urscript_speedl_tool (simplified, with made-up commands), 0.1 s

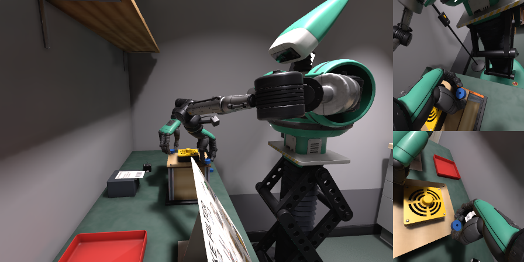R -111 273 890, 1 100 2, -62 2 -79, 30, tips 15 25 125, 23 70 125, 7 69 125, -10 40 66, -21 39 60. L 41 273 766, 0 100 0, -60 0 -80, 29, tips 15 -24 125, 24 -69 125, 6 -68 126, -10 -40 66, -21 -39 60. Base. Camera 450, 0 21 98, 100 0 0

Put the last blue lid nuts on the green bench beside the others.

right: speedl(in_tool([0.000, 0.000, 0.000, 0.00, 0.00, 0.00]), a=5)
right: rq_move(199)
right: set_thumb([0.000, -0.034, 0.001])
right: set_index([0.000, 0.042, 0.001])
right: set_middle([0.000, 0.028, 0.001])
right: set_ring([0.000, 0.000, 0.000])
right: set_little([0.000, 0.000, 0.000])
left: speedl(in_tool([0.000, 0.000, 0.000, 0.00, 0.00, 0.00]), a=5)
left: rq_move(203)
left: set_thumb([0.001, -0.011, 0.000])
left: set_index([0.000, -0.032, 0.001])
left: set_middle([0.000, 0.024, 0.001])
left: set_ring([0.000, 0.000, 0.000])
left: set_little([0.000, 0.000, 0.000])
set_base([0.000, 0.000, 0.00])
